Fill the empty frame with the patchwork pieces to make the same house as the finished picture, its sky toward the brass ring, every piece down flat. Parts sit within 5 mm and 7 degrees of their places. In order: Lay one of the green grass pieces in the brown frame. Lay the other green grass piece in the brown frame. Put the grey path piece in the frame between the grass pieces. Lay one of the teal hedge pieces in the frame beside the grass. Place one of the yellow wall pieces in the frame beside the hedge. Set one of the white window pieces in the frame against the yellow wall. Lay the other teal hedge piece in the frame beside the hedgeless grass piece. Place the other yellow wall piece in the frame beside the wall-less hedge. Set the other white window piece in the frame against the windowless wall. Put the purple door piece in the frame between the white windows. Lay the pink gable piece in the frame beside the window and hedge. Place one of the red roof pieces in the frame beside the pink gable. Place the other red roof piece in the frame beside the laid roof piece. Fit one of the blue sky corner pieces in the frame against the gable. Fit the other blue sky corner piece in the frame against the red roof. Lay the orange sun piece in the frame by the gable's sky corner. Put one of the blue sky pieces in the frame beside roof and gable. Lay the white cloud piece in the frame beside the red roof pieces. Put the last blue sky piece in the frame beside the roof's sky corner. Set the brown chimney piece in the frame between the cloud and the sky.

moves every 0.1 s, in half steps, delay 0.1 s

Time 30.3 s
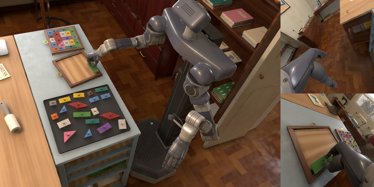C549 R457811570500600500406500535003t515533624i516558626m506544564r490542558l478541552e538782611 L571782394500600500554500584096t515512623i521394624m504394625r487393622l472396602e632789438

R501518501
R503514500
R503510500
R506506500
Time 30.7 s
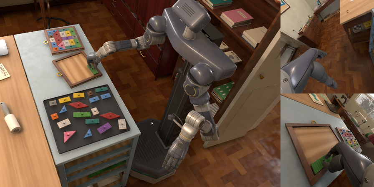C549 R457814570500600500407500537003t515533624i516558626m506544564r490542558l478541552e539784610 L571782394500600500554500584096t515512623i521394624m504394625r487393622l472396602e632789438

R510504499
R508502500499500501500
Rt501508498i501494498r500501499
hold
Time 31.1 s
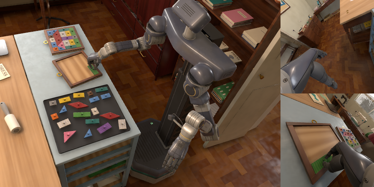C549 R458815570500600500407500537002t515533624i516558626m506544564r490542558l478541552e541784610 L571782394500600500554500584096t515512623i521394624m504394625r487393622l472396602e632789438

hold
Rt500504499i500497499
R501498501t500499500i500499500r500499500
Rt500498500i500501500
R501496501t500497500i500502500
R503490500t500496500i499504500
R501482496500498500500t500496500i499506500m500500502r500500502l500500502
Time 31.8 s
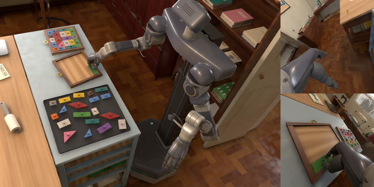C549 R458815570500600500407500537006t515531624i516560626m506544564r490542557l478541552e541784610 L571782394500600500554500584096t515512623i521394624m504394625r487393622l472396602e631789438

R500472486500496500500t500498500r500500504l500500503
R500466472500490500500m500499507r500499503l500499503e467490504
R499466448500482500500r500500502l501498503e453488501
R498472426500476500500m500500505r500500502l501498503e444490491
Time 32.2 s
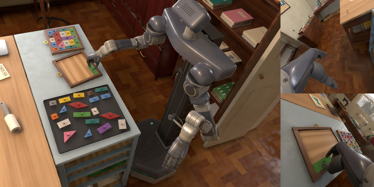C549 R458809565500600500405500531011t515528624i515566626m506543569r490541561l478540555e537783610 L571782394500600500554500584096t515512623i521394624m504394625r487393622l472396602e632789438

R495482409500470500500i500499500m500500502r500500502l501499503e438492482
R495490401500466500500m500500502r500500502e437494475
R497496397500464500500m500500502r500500502l500500502e437494470
R497498397499466501500r500500502e437492467
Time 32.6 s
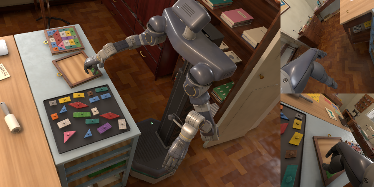C549 R456806544501600500400501508011t515528624i515565626m507543573r490541564l479539558e523781607 L571782394500600500554500584096t515512623i521394624m504394625r487393622l472396602e632789438

R495498398499466501500e438490463
R495498398499466501500r500499501e438488457
R494498397499464501500r500499501e440484453
R495498398500464500500e442482450
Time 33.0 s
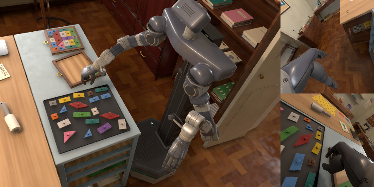C549 R455805522500600500402500482011t515528624i515565626m507543574r490540565l478539559e509779598 L571782394500600500554500584096t515512623i521394624m504394625r487393622l472396602e632789438

R497500397500466500500e445480447
R497500397499466501500e450478443
R495500398499466501500e454478442
R495502401497466500500e458478440
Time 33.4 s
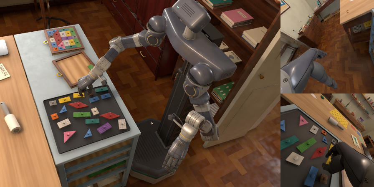C549 R454805499500600501410500457011t515528624i515565626m507543574r490540566l479539559e496774586 L571782394500600500554500584096t515512623i521394624m504394625r487393622l472396602e632789439

R495506409497468500500
R495512421499472501500
R496518442499480501500
R498522463499488501500
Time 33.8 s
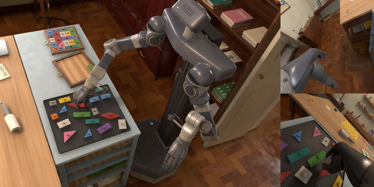C549 R452808479500600501422501438011t515528624i515565626m507543574r490540566l479539559e489770573 L571782394500600500554500584096t515512623i521394624m504394625r487393622l472396602e632789438

R500520483499494501500
R501516496
hold
hold
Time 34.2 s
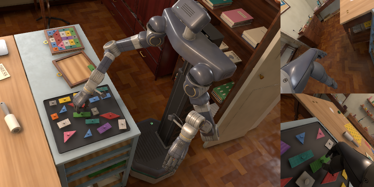C549 R452812475500600500424500435011t515528624i515565626m507543574r490540566l479539559e488771569 L571782394500600500554500584096t515512623i521394624m504394625r487393622l472396602e632789438

hold
hold
R500498503500498500500
hold
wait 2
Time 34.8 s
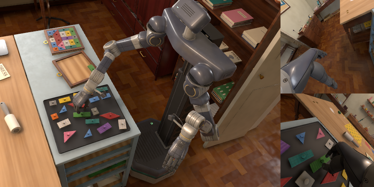C549 R452812475500600500425500434011t515528624i515565626m507543574r490540566l479539559e488771570 L571782394500600500554500584096t515512623i521394624m504394625r487393622l472396602e632789438

R499514501
R499526501
R500526503
R501518501t500504500i501494500e501502501
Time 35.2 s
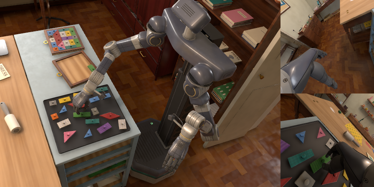C549 R452815475500600500425500434011t515528624i515565626m507543574r490540566l479539559e489772569 L571782394500600500554500584096t515512623i521394624m504394625r487393622l472396602e632789438

R501510501t500505500i501493500
R500504503t500505500i501493499
R500502503t500505500i501493500
Rt500499500
